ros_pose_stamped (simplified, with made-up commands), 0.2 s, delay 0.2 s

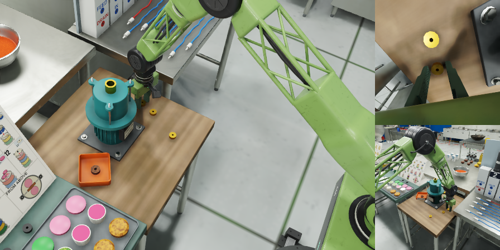R 901 -171 5, 0 0 -100, 20 98 0, 35. Base. Camera 417 723 1190, 19 -59 -78, -88 -45 12
pose: {position: {x: 0.9014, y: -0.1715, z: 0.0048}, orientation: {x: -0.101, y: -0.995, z: -0.002, w: 0.001}}
gripper: {position: 0.0355}
base: {forward: 0.0000, left: 0.0000, turn_left: 0.000}

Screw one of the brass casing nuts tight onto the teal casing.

pose: {position: {x: 0.9013, y: -0.1714, z: 0.0025}, orientation: {x: -0.101, y: -0.995, z: -0.002, w: 0.002}}
gripper: {position: 0.0005}
base: {forward: 0.0000, left: -0.0001, turn_left: 0.000}
